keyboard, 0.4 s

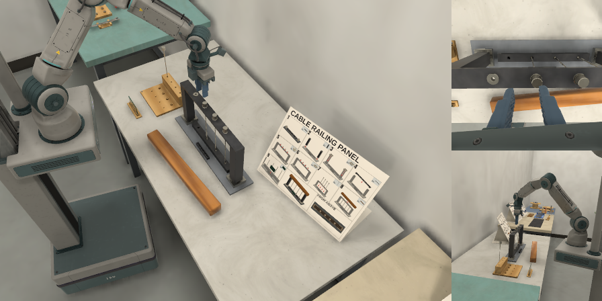R -89 932 1053, 0 100 0, 59 0 -81, 32. Base. Camera 1220, 0 77 63, 100 0 0

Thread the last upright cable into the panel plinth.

> a46 r32 w82 q44
